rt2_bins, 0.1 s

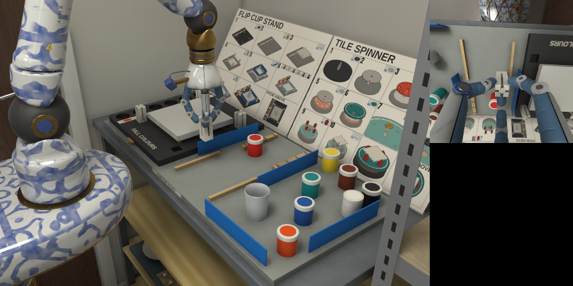R 430 -12 159, 0 0 -100, 46 89 0, 23, tips 0 -18 146, 18 11 146, -17 10 145. Base. Camera -85 -847 644, 47 73 -49, 83 -56 -3

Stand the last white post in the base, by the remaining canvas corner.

0 122 146 126 128 128 128 240 128 128 128 128 128 128 128 128 128 128 128 128
